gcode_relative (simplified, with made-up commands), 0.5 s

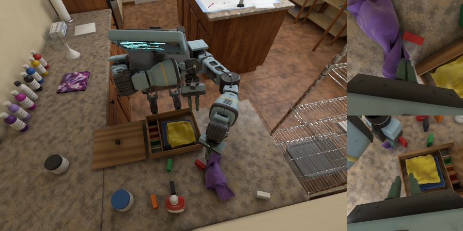R 466 116 1096, 56 -5 -82, -1 -100 5, 22. L 661 145 980, 3 -4 -100, -72 -69 0, 2. Base. Camera 949 -45 1763, -57 7 -82, 19 98 -5

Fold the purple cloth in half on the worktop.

T2 G91 G1 X-6.1 Y18.1 Z29.3 A-2.6 B-2.5 C-2.3 S3.2
